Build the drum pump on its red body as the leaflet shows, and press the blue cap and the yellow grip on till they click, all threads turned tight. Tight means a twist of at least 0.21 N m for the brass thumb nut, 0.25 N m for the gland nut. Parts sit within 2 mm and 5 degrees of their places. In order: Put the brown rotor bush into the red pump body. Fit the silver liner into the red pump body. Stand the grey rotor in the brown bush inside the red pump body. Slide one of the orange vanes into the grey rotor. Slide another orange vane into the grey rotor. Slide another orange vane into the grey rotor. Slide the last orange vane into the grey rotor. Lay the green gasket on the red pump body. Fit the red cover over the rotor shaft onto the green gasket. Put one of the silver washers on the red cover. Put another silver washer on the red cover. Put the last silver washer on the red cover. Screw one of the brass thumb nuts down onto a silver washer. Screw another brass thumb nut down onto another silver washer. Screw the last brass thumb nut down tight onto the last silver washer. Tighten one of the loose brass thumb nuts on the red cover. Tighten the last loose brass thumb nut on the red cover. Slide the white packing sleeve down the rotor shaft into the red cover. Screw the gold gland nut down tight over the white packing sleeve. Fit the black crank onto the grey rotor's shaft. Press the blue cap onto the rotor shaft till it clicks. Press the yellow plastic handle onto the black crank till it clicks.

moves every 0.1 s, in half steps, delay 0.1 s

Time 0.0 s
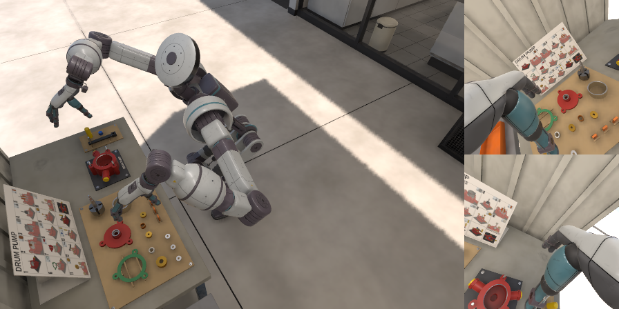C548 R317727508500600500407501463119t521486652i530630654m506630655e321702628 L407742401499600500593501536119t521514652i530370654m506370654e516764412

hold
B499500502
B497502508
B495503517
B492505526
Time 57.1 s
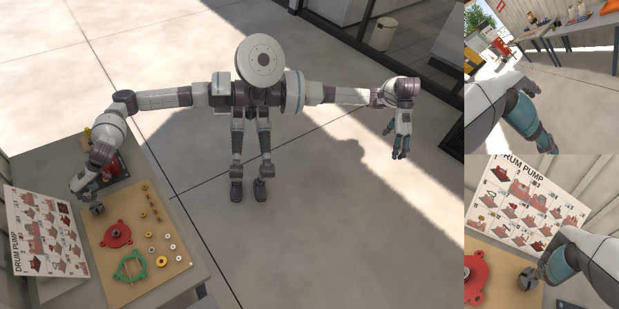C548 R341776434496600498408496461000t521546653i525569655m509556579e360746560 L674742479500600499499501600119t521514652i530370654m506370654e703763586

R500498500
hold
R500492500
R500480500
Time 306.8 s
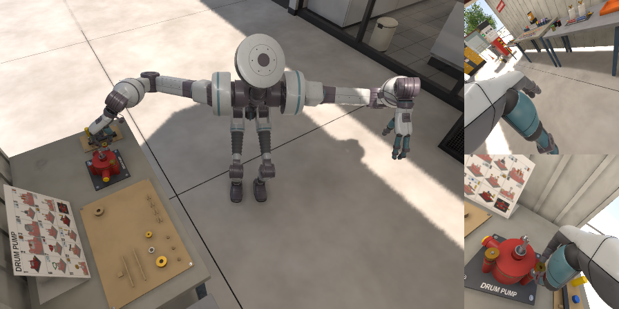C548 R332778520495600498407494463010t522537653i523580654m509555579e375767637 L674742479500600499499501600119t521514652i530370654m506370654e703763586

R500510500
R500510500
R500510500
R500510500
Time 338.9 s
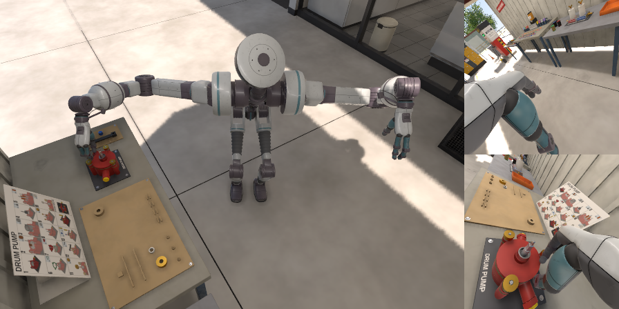C548 R319783506499600496494496400016t521531653i523581654m509554591e369766627 L674742479500600499499501600119t521514652i530370654m506370654e703763586

R510502473i499506501
R501502470i499508501
R488502472i498510501
R477502478i498510501
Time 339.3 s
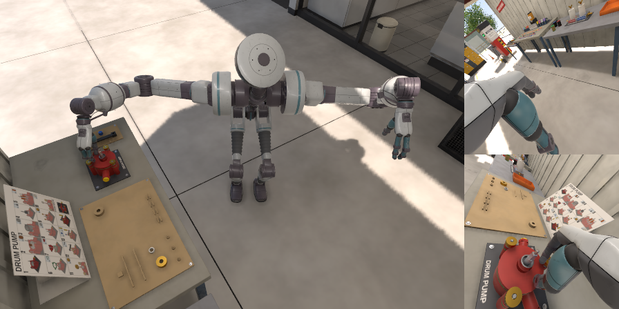C548 R322783501500600496495496400016t521531653i524580654m509554592e368765624 L674742479500600499499501600119t521514652i530370654m506370654e703763586

R468502485i497510501
R464502496
R466502507i499499500
R473500514i500496500
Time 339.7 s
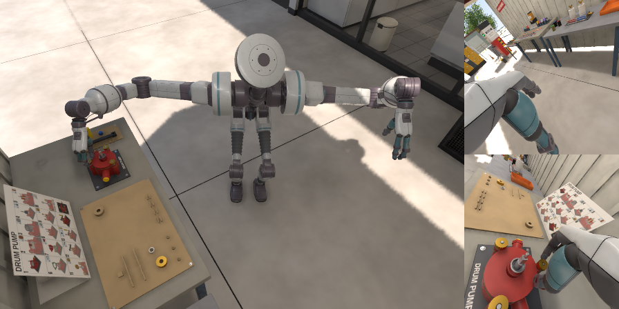C548 R317783498500600496495496400022t521531653i521593655m509554592e366764619 L674742479500600499499501600119t521514652i530370654m506370654e703763586

R480500521i500494499e503498509
R490500525i500493499e506500515
R499500528i500492499e509502522
R510500526i501491499
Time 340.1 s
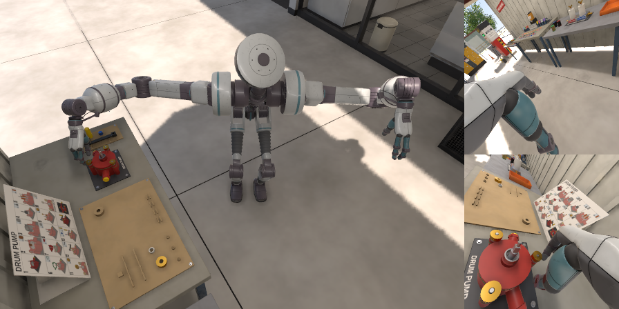C548 R313783502500600496494496400022t521531653i522592655m509554592e367764621 L674742479500600499499501600119t521514652i530370654m506370654e703763586

R521500522i501490499
R528498515i500493499
R534498504i500496499
R529500495
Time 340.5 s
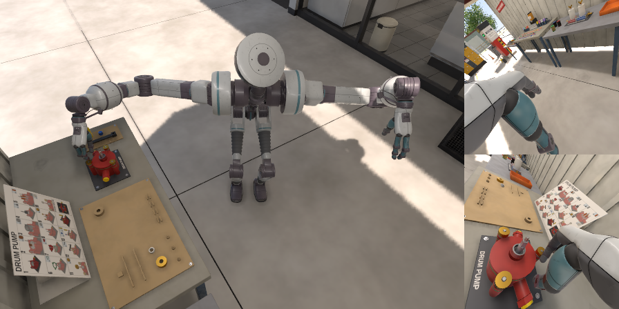C548 R316783506500600496494496400017t521531653i523583654m509554592e369766626 L674742479500600499499501600119t521514652i530370654m506370654e703763586

R525502486i499501500
R517502481i499504501
R512500474i499505501
R501500472i499507501
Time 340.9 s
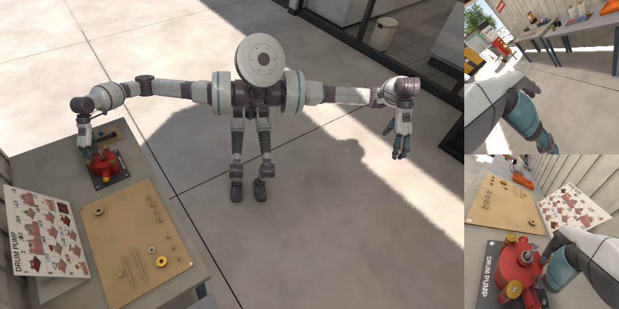C548 R322783504500600496495496400016t521531653i523580654m509554592e369766626 L674742479500600499499501600119t521514652i530370654m506370654e703762586

R488500472i498509501
R477502478i498510502
R468502485i497512502
R462502496i497507501
